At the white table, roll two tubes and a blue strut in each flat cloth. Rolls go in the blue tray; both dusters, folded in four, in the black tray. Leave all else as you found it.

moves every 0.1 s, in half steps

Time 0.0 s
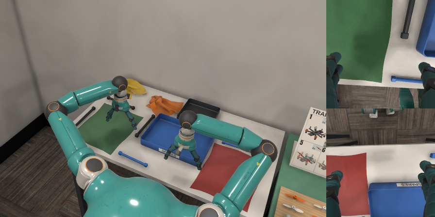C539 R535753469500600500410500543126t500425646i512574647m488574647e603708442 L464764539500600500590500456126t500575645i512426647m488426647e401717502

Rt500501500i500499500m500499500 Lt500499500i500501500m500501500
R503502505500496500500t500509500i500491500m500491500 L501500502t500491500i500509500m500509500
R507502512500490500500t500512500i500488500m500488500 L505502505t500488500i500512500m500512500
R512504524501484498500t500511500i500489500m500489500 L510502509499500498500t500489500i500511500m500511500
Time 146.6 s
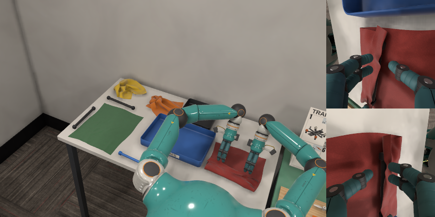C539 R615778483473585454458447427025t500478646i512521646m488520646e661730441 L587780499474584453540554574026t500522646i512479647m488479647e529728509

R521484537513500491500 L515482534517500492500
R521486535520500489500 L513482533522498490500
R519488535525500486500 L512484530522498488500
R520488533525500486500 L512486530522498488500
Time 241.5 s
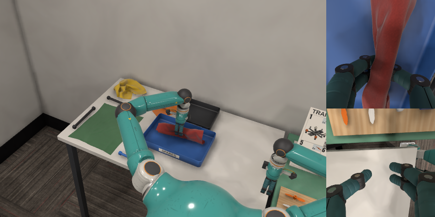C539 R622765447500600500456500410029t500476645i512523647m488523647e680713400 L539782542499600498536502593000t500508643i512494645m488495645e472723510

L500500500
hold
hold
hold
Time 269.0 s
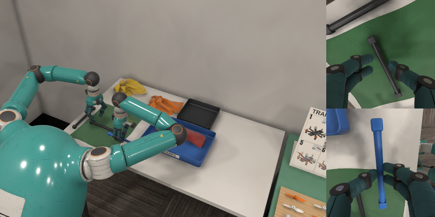C539 R464774524500600499453500412006t500488645i512511647m488511646e527728483 L429774562501600500583499555024t500521645i512480647m488480647e357723580

R482500526502500501500 L465494521499536502500
R482500526 L465496521499538502500
R480502526 L467496522500538500500
R480502527 L469498520502536501500
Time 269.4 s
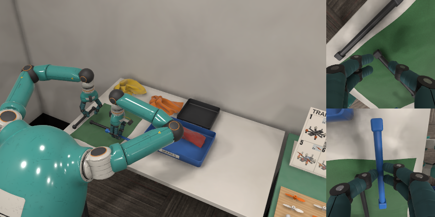C539 R460774529500600500453500412006t500488645i512511647m488511646e523729489 L421773567500600500595500530024t500521645i512480647m488480647e349724581

R480502526 L472500517502536501500
R481504524 L475502516500536500500
R481504524 L477504514500536500500e473498499
R480504526e483496524 L477506514500536500500
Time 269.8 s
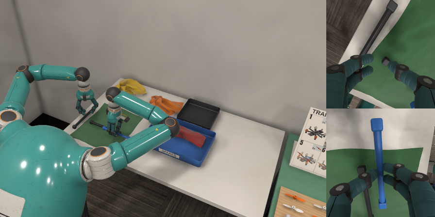C539 R456775535500600500453500412006t500488645i512511647m488511646e520730496 L416774570500600500600500503024t500521645i512480647m488480647e343724581

R481504524e480498526 L479508515500534500500
R483504522e483504522 L482510513500532500500
R484506520e486506519 L482512512499530502500
R484504520 L485510510502530501500
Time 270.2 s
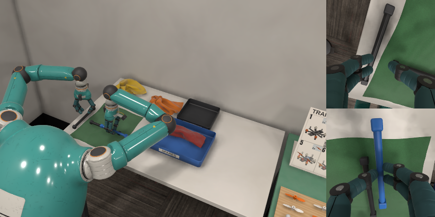C539 R453776539500600500453500412006t500488645i512511647m488511646e516730501 L412776573500600500598500480024t500521645i512480647m488480647e338725581

R484506518 L485512510500528500500
R487506517 L485514510500526500500
R489504516 L487512509500522500500
R488504513 L490512507500520500500
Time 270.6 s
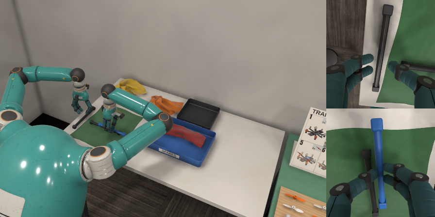C539 R450777543500600500453500412006t500488645i512511647m488511646e513731504 L409778575500600500593500462024t500521645i512480647m488480647e335727580

R490502512 L490510506500518500500
R493500509
L498502501
L500500500
hold
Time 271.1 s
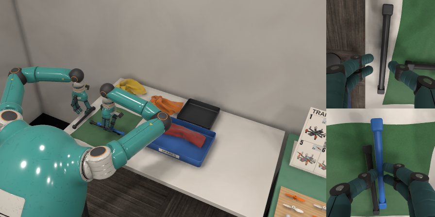C539 R449777544500600500453500412006t500488645i512511647m488511646e511731506 L408779575500600500590500456024t500521645i512480647m488480647e333728580

R500500500
R493500502 L502502501
R484502506502500499500 L504506501500502500500
R477502508505498497500 L506508502
R473502509505498497500 L505508504
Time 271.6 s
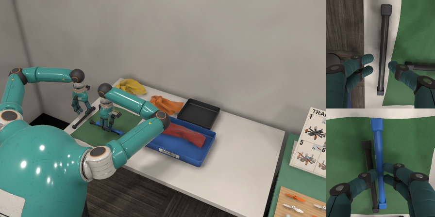C539 R446777546501600502453502412006t500488645i512511647m488511646e509731508 L409780575500600500590500456024t500521645i512480647m488480647e334728580

R474504509505500497500 L505510504
R475506507505500497500t500514494i500487494 L504512501
R477508508507498496500 L502512501499500502500
R479508509507498496500 L500510500
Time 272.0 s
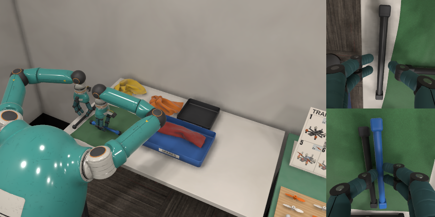C539 R440779548503600506454507411006t500488645i512510647m488511646e505732512 L409783576500600500590500456024t500521645i512480647m488480647e335730581

R484510506505498497500 L500510500
R486512504504498499500 L500512500
R491516504504500499500 L500512500
R493520504 L500512500
